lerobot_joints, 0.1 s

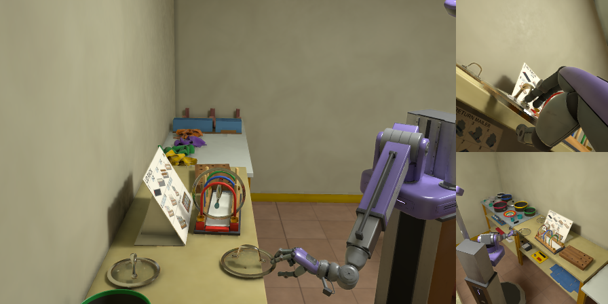R joints -24 53 101 -106 -81 129, 635 29 853, 57 -65 -50, 33 -38 86, 36, tips 15 22 122, 24 73 123, 6 73 123, -9 31 79, -18 32 70. Torso joints 707. Base. Camera 1443 1068 1659, -48 -83 -29, -87 49 2
{"j1.pos": -24.3, "j2.pos": 53.0, "j3.pos": 100.7, "j4.pos": -105.7, "j5.pos": -81.0, "j6.pos": 129.2, "grip.pos": 39, "thumb_x.pos": 15.0, "thumb_y.pos": 21.6, "thumb_z.pos": 122.3, "index_x.pos": 23.7, "index_y.pos": 72.5, "index_z.pos": 123.4, "middle_x.pos": 6.3, "middle_y.pos": 72.8, "middle_z.pos": 122.6, "ring_x.pos": -8.8, "ring_y.pos": 31.2, "ring_z.pos": 78.5, "little_x.pos": -18.0, "little_y.pos": 32.1, "little_z.pos": 70.0, "t1.pos": 707.0, "forward.pos": 0.0, "left.pos": 0.0, "turn_left.pos": 0.0}

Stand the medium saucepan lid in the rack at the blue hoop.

{"j1.pos": -21.5, "j2.pos": 53.1, "j3.pos": 109.5, "j4.pos": -107.8, "j5.pos": -79.2, "j6.pos": 129.9, "grip.pos": 39, "thumb_x.pos": 15.0, "thumb_y.pos": 21.7, "thumb_z.pos": 122.3, "index_x.pos": 23.7, "index_y.pos": 72.5, "index_z.pos": 123.5, "middle_x.pos": 6.2, "middle_y.pos": 72.7, "middle_z.pos": 122.1, "ring_x.pos": -8.6, "ring_y.pos": 30.9, "ring_z.pos": 77.1, "little_x.pos": -17.8, "little_y.pos": 32.2, "little_z.pos": 70.5, "t1.pos": 707.0, "forward.pos": 0.0, "left.pos": 0.0, "turn_left.pos": 0.0}
